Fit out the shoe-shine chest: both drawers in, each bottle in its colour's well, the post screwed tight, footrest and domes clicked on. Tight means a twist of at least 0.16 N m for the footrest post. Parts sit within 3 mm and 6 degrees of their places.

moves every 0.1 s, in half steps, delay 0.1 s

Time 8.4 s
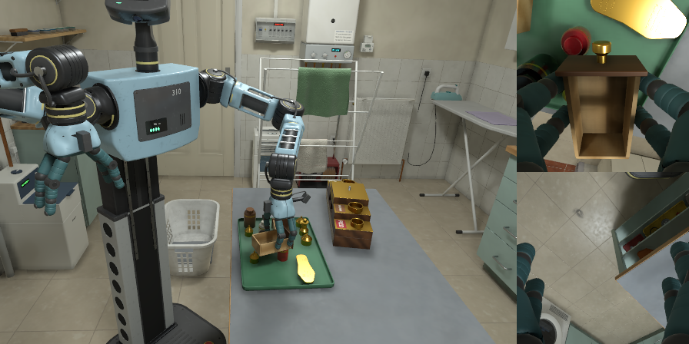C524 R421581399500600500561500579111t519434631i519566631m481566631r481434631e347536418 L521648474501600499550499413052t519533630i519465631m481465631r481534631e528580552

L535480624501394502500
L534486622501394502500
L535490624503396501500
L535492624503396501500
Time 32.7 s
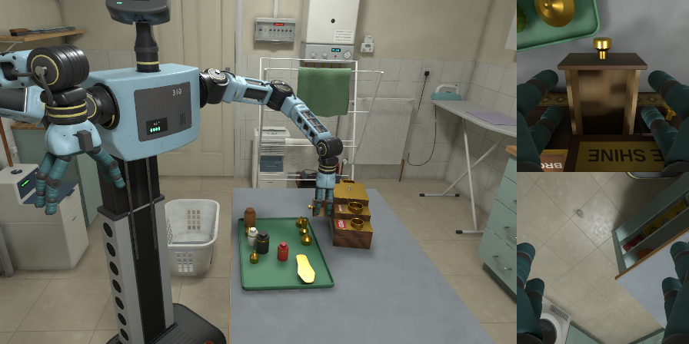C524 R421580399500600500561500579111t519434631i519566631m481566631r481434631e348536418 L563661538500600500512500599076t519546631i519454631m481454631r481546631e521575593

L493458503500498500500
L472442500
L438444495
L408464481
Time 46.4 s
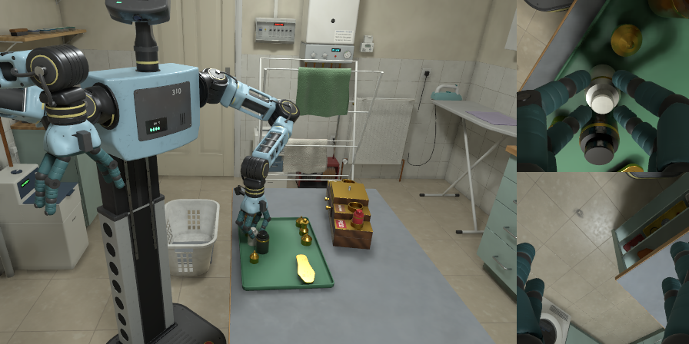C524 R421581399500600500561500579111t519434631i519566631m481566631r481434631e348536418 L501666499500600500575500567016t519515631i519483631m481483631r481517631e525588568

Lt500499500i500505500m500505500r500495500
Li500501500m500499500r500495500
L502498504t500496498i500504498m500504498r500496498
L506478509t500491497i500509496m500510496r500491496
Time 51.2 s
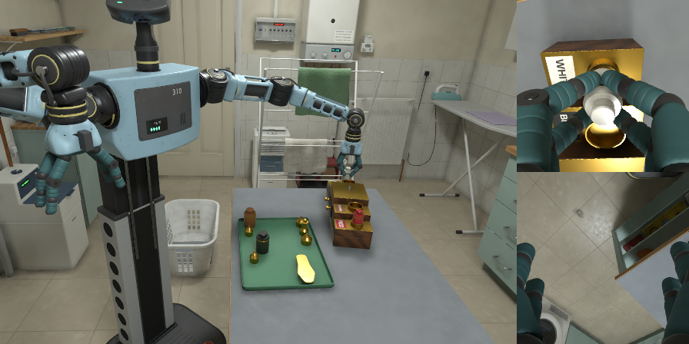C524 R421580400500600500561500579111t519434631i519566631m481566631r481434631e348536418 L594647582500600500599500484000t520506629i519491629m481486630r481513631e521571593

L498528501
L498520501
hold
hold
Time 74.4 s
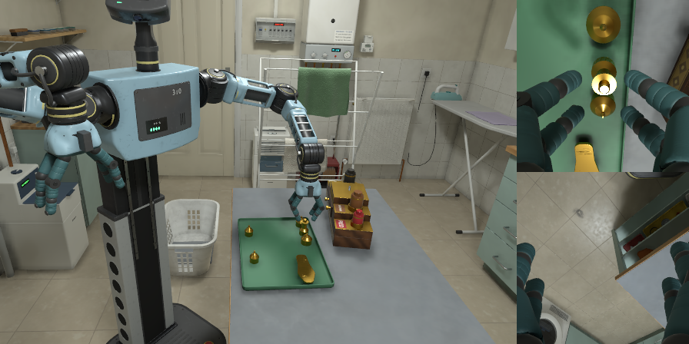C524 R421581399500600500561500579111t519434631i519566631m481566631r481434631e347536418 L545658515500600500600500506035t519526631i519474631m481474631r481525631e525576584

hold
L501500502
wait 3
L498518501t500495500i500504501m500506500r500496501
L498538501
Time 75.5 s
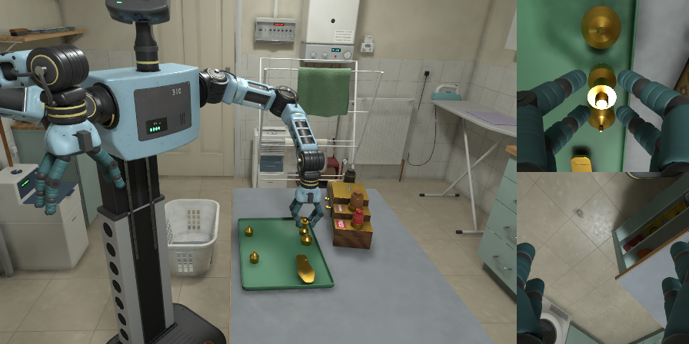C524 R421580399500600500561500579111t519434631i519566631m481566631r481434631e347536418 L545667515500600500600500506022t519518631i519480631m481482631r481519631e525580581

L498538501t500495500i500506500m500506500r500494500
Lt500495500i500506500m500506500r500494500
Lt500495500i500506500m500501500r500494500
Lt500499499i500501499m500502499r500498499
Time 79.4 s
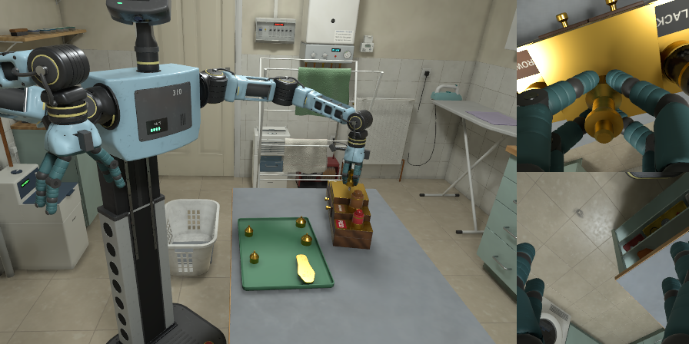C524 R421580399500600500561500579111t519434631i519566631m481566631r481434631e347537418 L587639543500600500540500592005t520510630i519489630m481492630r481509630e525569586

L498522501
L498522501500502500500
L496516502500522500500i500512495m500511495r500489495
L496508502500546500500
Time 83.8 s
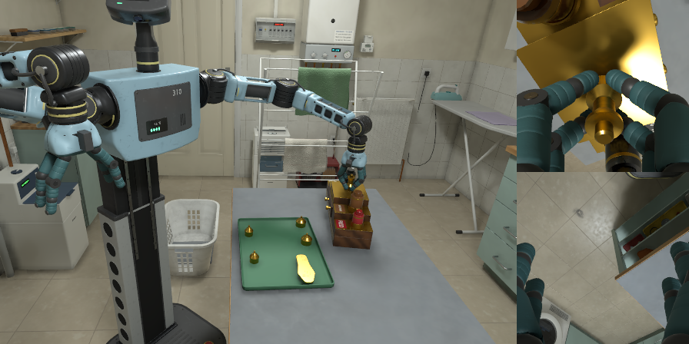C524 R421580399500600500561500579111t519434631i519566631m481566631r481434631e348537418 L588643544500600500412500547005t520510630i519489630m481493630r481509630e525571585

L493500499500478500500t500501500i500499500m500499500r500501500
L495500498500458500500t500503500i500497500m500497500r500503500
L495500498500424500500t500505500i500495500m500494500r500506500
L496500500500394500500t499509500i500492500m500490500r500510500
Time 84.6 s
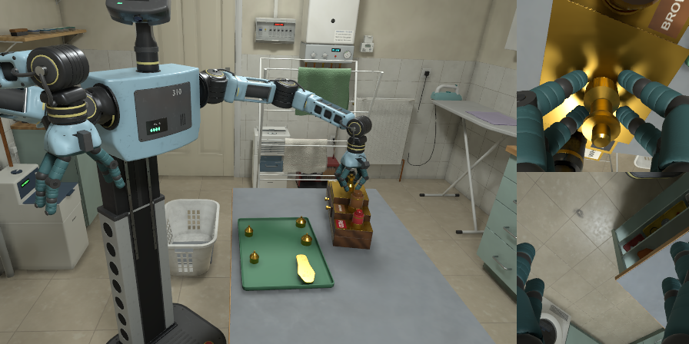C524 R421580399500600500561500579111t519434631i519566631m481566631r481434631e347537418 L587643544500600500409500458024t519520631i519479631m481479631r481521630e525571585

L498498501499354498500m500502500
L498500501499354498500
L498500501499354498500r500500501
L498498501500354500500e501496497
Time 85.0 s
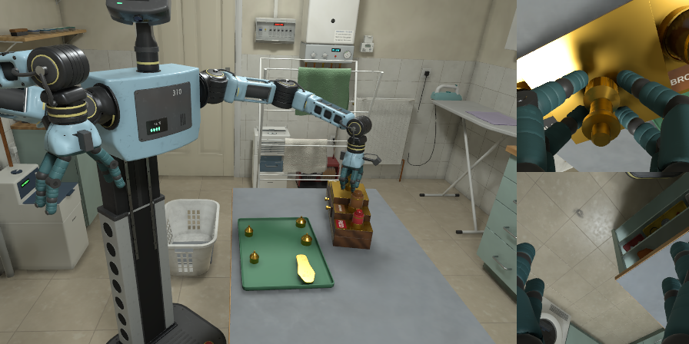C524 R421580399500600500561500579111t519434631i519566631m481566631r481434631e348537418 L587643544500600500466500406023t519519631i519480631m481480631r481520631e525572586

L498498501500354500500
L498498501500354500500
L496498502500354500500
L498498501500354500500
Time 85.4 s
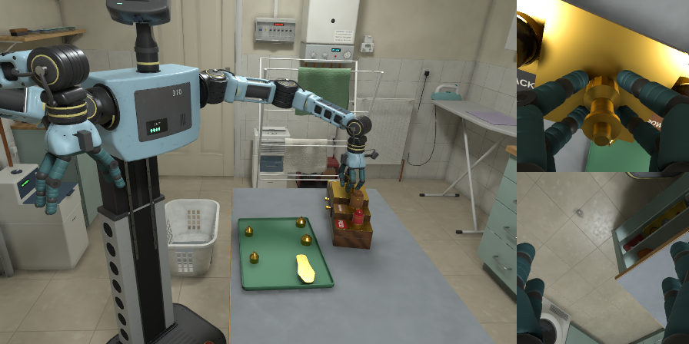C524 R421580399500600500561500579111t519434631i519566631m481566631r481434631e348537418 L587643544500600500534500406023t519519631i519480631m481481631r481520631e525571585

L498498501500354500500
L498500501500354500500
L498500501500356500500
L498500501500356500500
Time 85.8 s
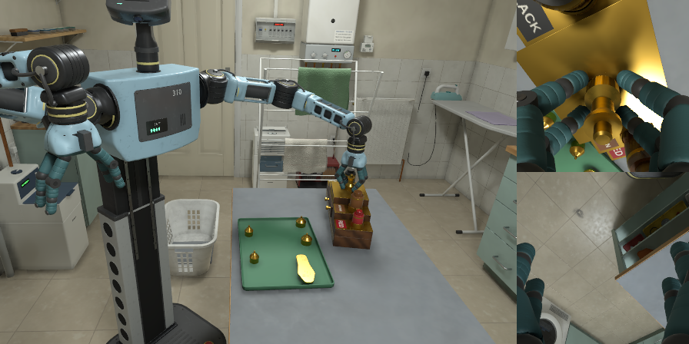C524 R421580399500600500561500579111t519434631i519566631m481566631r481434631e348537418 L587643544500600500591500459023t519519631i519480631m481481631r481520631e525571586

L498498501500354500500e501494497
L498498501500354500500
L498498501500354500500
L496498502500354500500
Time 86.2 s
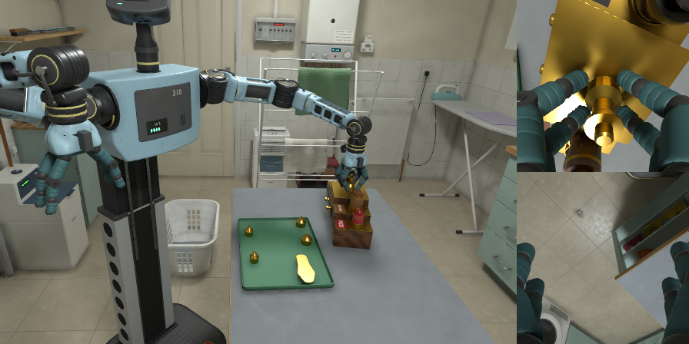C524 R421580399500600500561500579111t519434631i519566631m481566631r481434631e348537418 L587643544500600500589500545023t519519631i519480631m481481631r481520631e525571585

L496498502500354500500
L498498501500354500500
L498498501500354500500
L498498501500354500500
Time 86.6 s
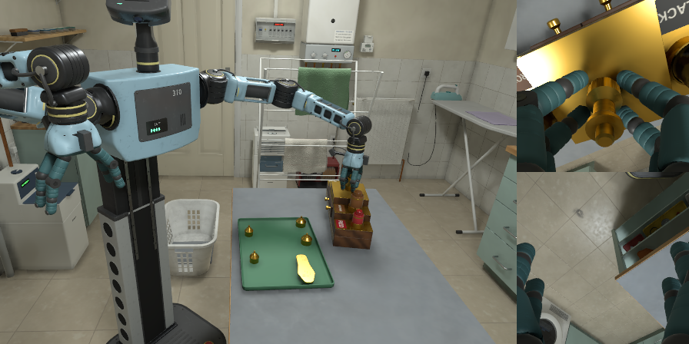C524 R421580399500600500561500579111t519434631i519566631m481566631r481434631e348537418 L587643544500600500531500595023t519519631i519480631m481481631r481520631e525571585

L498500501500354500500
L499500503500360500500
L499500503499382498500
L498498501499412498500
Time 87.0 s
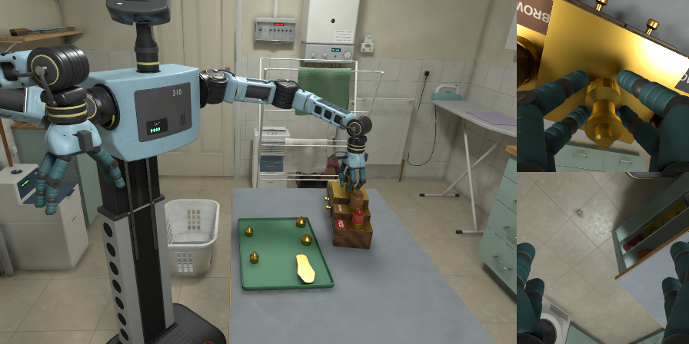C524 R421580399500600500561500579111t519434631i519566631m481566631r481434631e348537418 L587643544500600500457500590023t519519631i519480631m481481631r481520631e525572585

L498498501499446498500
L498498501498472501500
hold
hold
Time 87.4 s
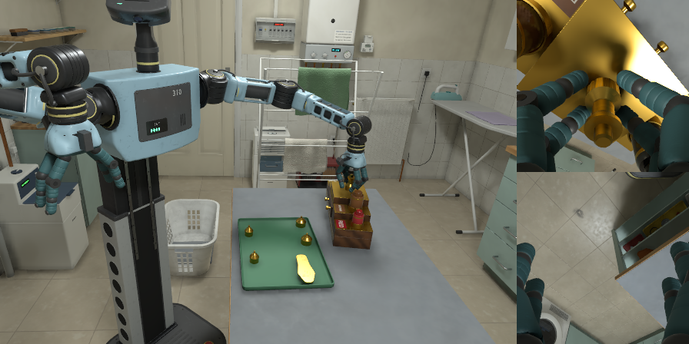C524 R421580399500600500561500579111t519434631i519566631m481566631r481434631e348537418 L587643544500600500437500578023t519519631i519480631m481481631r481520631e525572586

hold
hold
L496498502500502500500t500495500i500504501m500504501r500494500
L496498502502506499500
L498498501502514499500t500495500i500504500m500505500r500494500
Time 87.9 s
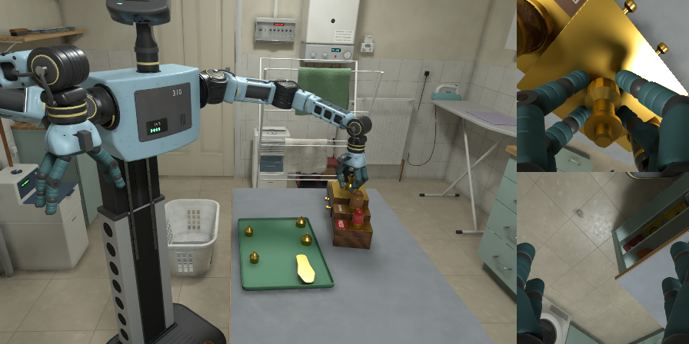C524 R421580399500600500561500579111t519434631i519566631m481566631r481434631e348537418 L587643544500600500437500578017t519516631i519482631m481483631r481516631e525572586

L498498501500524500500t500495500i500506500m500506500r500494500
L498500501500544500500t500495500i500506500m500506500r500497500
L498500501500568500500t500495500i500505500m500501500r500499500e501492497
L498500501499598498500t499500500i500506500r500500499
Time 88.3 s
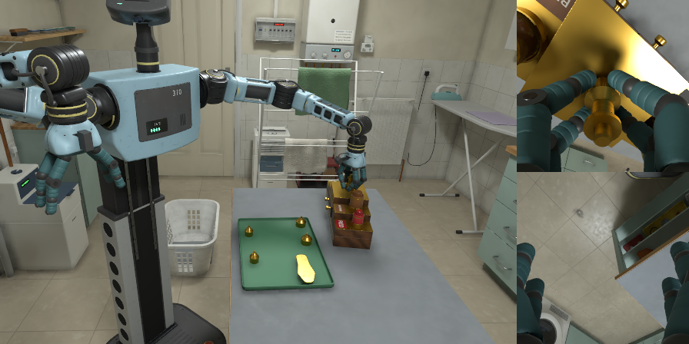C524 R421580399500600500561500579111t519434631i519566631m481566631r481434631e348537418 L587643544500600500455500589007t519510631i519487632m481487632r481514632e525572586

L498498501499622498500t500498499i500505498m500506498r500493498
L498498501500638500500t500495497i500509496m500511496r500487495
L498500501500646500500t500491496i500512494m500515494r500483493
L498498501500648500500
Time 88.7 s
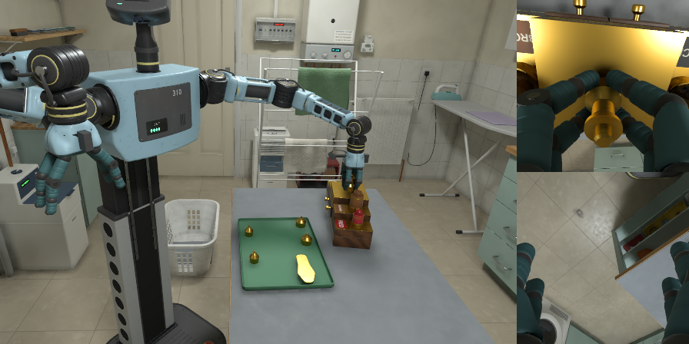C524 R421580399500600500561500579111t519434631i519566631m481566631r481434631e348537418 L587644544500600500522500597003t519509630i519490631m481489631r481512631e525571586

L498498501500650500500r500486494
L498498501500650500500
L497498499500652500500
L497498499500652500500
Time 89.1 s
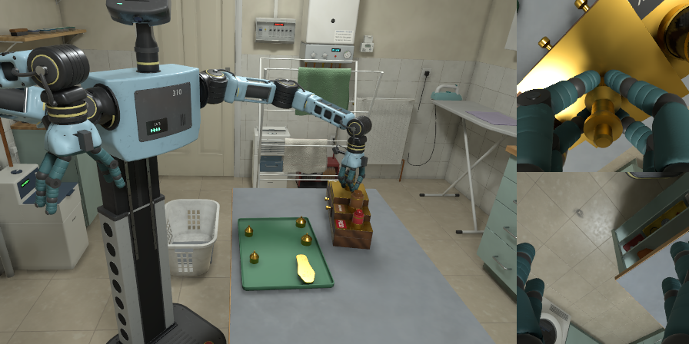C524 R421580399500600500561500579111t519434631i519566631m481566631r481434631e348537418 L587644544500600500586500550003t520509630i519490631m481490631r481511631e525571586

L497498499499650498500
L497498499499650498500
L497498499499650498500
L497498499500652500500e502494495
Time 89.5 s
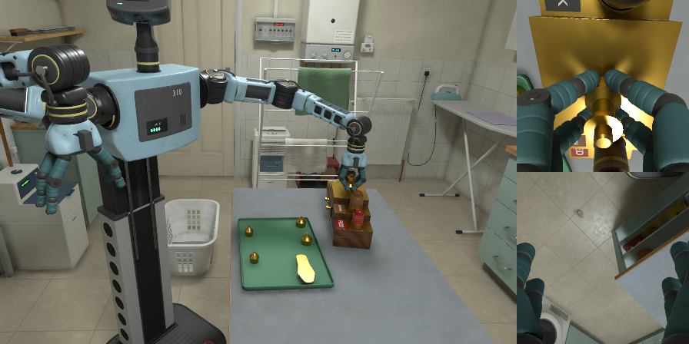C524 R421580400500600500561500579111t519434631i519566631m481566631r481434631e348537418 L587644544500600500596500471003t520509630i519490631m481490631r481511631e525572586

L497498499500652500500
L497498499499650498500
L496498500499650498500
L496498500499650498500
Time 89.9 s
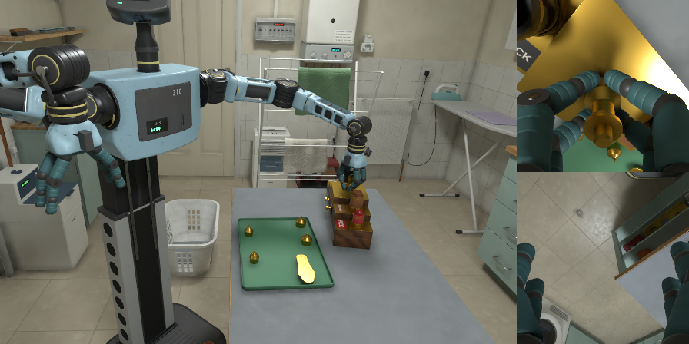C524 R421580400500600500561500579111t519434631i519566631m481566631r481434631e348537418 L587644544500600500544500410003t520508630i519490631m481490631r481511631e525571585

L496498500500652500500
L496498500500652500500i500512494
L496498500500652500500
L496498500499650498500
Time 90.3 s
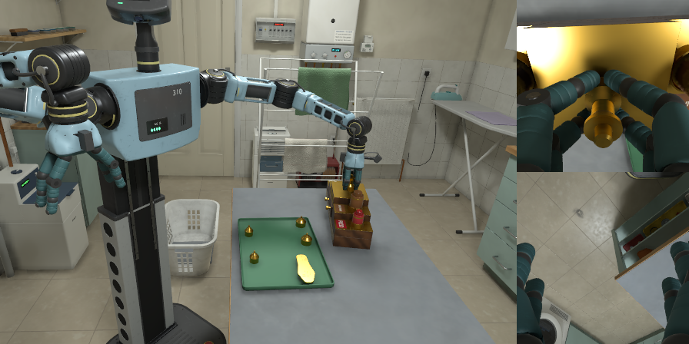C524 R421580400500600500561500579111t519434631i519566631m481566631r481434631e347537418 L587644544500600500464500407003t520508630i519490631m481490631r481511631e525571585

L496498500499650498500
L496498500499650498500
L496498500500650500500
L497498499500652500500
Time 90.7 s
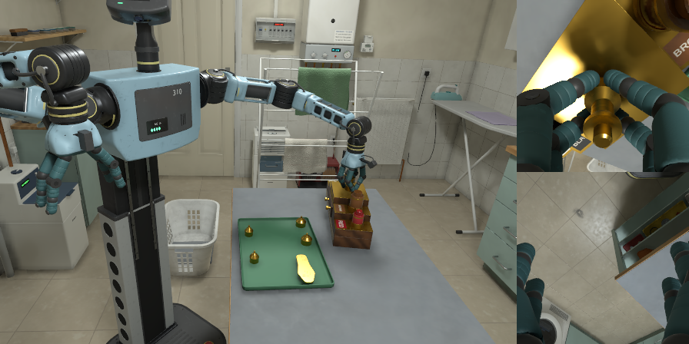C524 R421580400500600500561500579111t519434631i519566631m481566631r481434631e347537418 L587644544500600500408500462003t520508630i519489631m481490631r481511631e525572586

L497498499500648500500e502494495
L496498500500628500500t499495498m501512495
L496498500500602500500
L496498502500564500500
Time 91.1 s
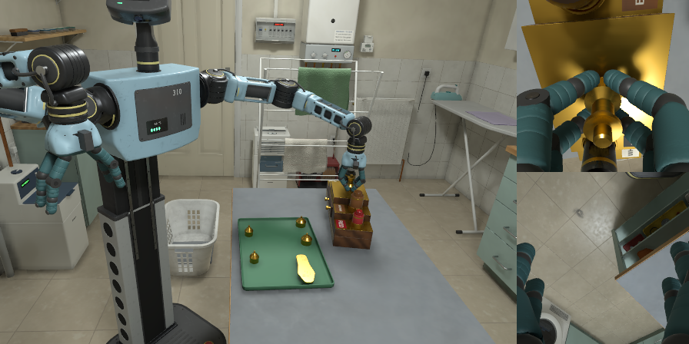C524 R421580400500600500561500579111t519434631i519566631m481566631r481434631e347537418 L587644544500600500405500533002t520508630i519490631m481490631r481511631e525571585

L496498502500534500500
hold
hold
hold
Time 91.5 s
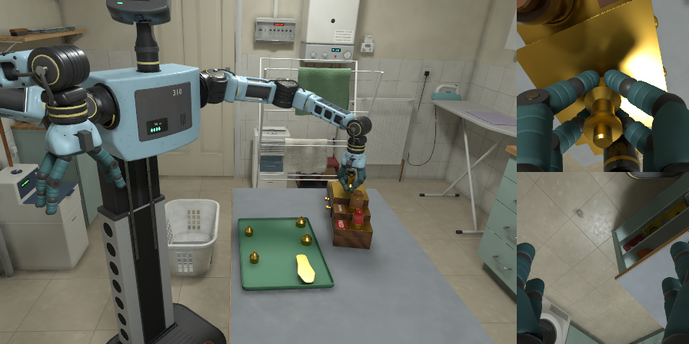C524 R421580399500600500561500579111t519434631i519566631m481566631r481434631e347537418 L587644544500600500411500546003t520508630i519490631m481490631r481511631e525571585

hold
L497496499500496500500t499496498i501509496m501509496r501490496
L497496499500492500500t500499500i500503499m500503499r500497499
L497498499500478500500t500501500i500499500m500499500r500501500
L496498502500460500500t500503500i500497500m500497500r500503500
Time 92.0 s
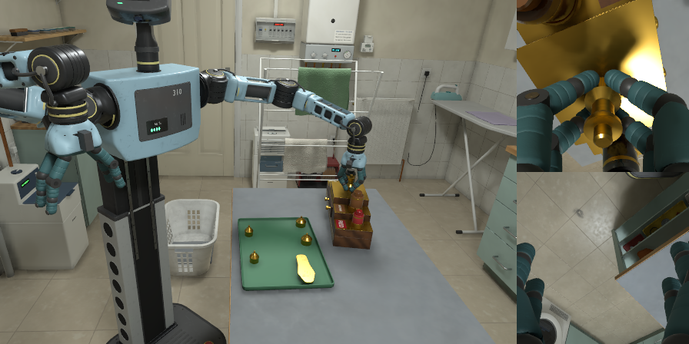C524 R421580400500600500561500579111t519434631i519566631m481566631r481434631e347537418 L587644544500600500410500543005t520510631i519489631m481488631r481512631e525571585

L496498502500426500500t500505500i500495500m500496500r500505500
L498498501500394500500t499509500i500491500m500493500r500508500
L498498501500370500500t499508500i500491500m500493499r500508499
L498498501499360498500i500495500m500495499r500504499
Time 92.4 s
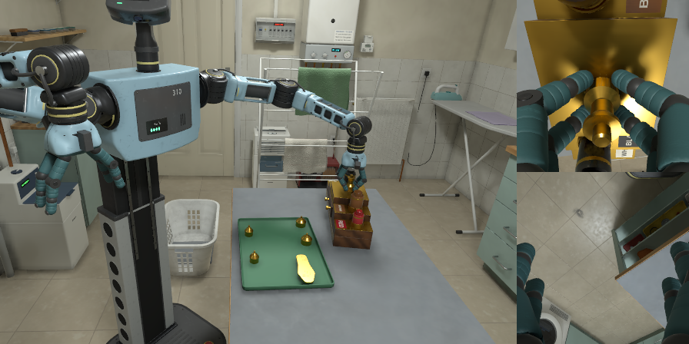C524 R421580399500600500561500579111t519434631i519566631m481566631r481434631e347537418 L587644544500600500400500495021t519518631i519481631m481481631r481519631e525571585

L498498501499356498500i500499500m500499500r500501500
L496500502500356500500i500501500
L496500502500356500500
L498498501500354500500t500500501r500499500
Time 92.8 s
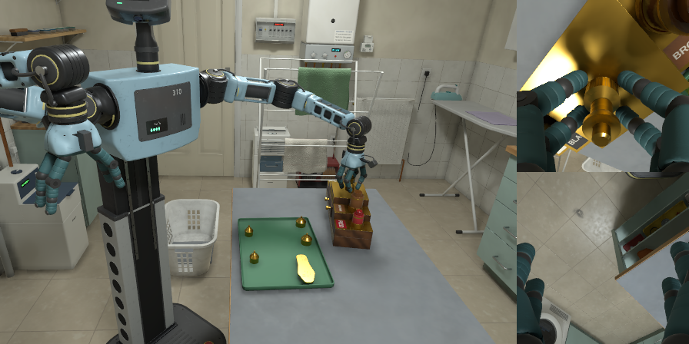C524 R421580399500600500561500579111t519434631i519566631m481566631r481434631e347537418 L587644544500600500433500426024t519520630i519480631m481480631r481520631e525572586

L498498501500354500500e501496497
L498498501500354500500
L498498501500354500500
L498500501500354500500
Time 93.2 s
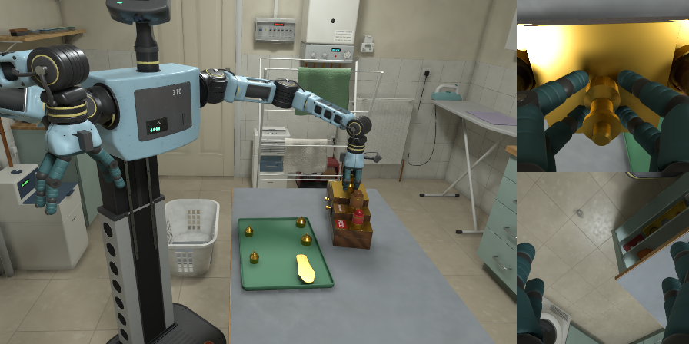C524 R421580399500600500561500579111t519434631i519566631m481566631r481434631e347537418 L587644544500600500496500400024t519520631i519480631m481480631r481520631e525571585

L498500501500356500500
L498498501500356500500
L498498501500356500500
L498498501500354500500
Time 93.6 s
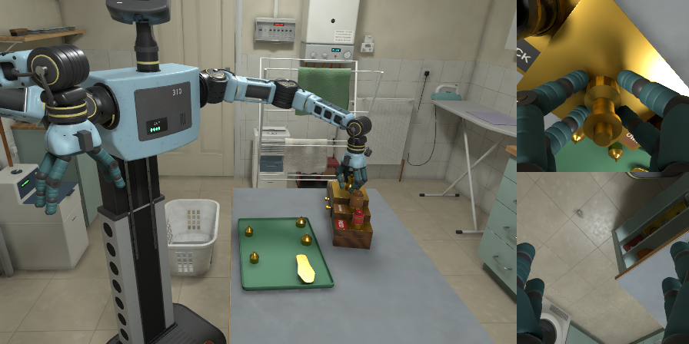C524 R421580399500600500561500579111t519434631i519566631m481566631r481434631e347537418 L587644544500600500575500434024t519520631i519480631m481480631r481520631e525571585

L498498501500354500500
L498498501500354500500e503494497
L498500501500354500500
L498498501500354500500
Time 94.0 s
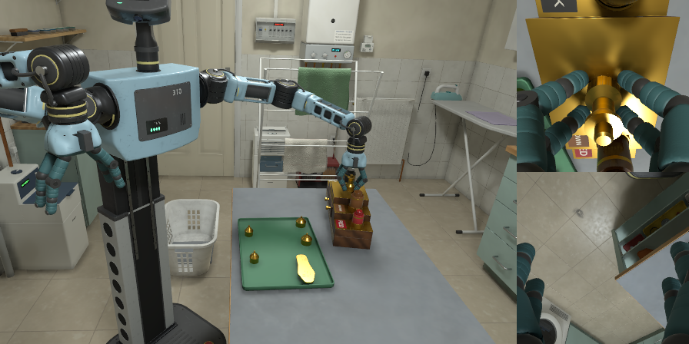C524 R421580399500600500561500579111t519434631i519566631m481566631r481434631e347537418 L587644544500600500600500497024t519520631i519480631m481480631r481520631e525572586

L496498502500354500500
L498498501500356500500
L498498501500356500500
L498498501500354500500
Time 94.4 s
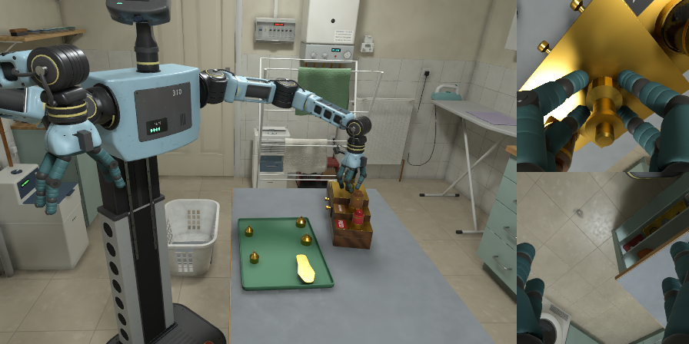C524 R421580399500600500561500579111t519434631i519566631m481566631r481434631e348537418 L587644544500600500565500576024t519520631i519480631m481480631r481520631e525571586

L498498501498354501500
L496500502498354501500
L497500503500354500500
L497500503500360500500
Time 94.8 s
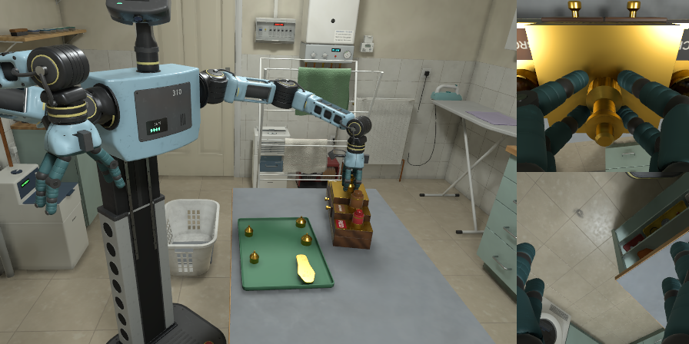C524 R421580399500600500561500579111t519434631i519566631m481566631r481434631e348537418 L587644544500600500492500600024t519520631i519480631m481480631r481520631e525572586

L498498501500382500500
L498498501500412500500
L498498501500446500500
hold
